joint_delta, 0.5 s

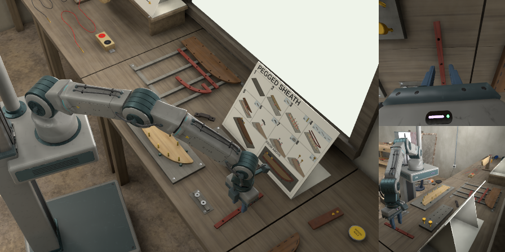R joints 45 69 6 50 -6 61 -56, 569 -470 847, 1 0 -100, 28 -96 0, 34. Torso joints 553. Base. Camera 128 -1191 2190, 23 62 -75, 94 -35 -1

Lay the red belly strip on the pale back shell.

R494530498488495481496500 B500500500
